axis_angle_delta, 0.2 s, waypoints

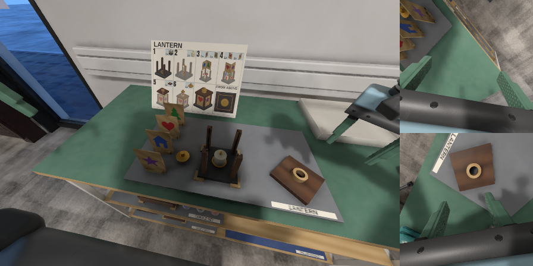R 454 -282 177, 0 0 -100, 68 73 0, 60. L 339 424 239, 8 -27 -96, -54 80 -27, 110. Base. Head 10 46. Camera 223 14 410, 68 12 -73, 17 -99 0

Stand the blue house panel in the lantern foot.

right position: 0.0 0.0 0.0; rotation: -0.12 0.97 0.21 0.1
left position: 1.2 -0.2 -1.7; rotation: -0.50 0.28 0.82 9.0
base: 0.0 0.0 0.0
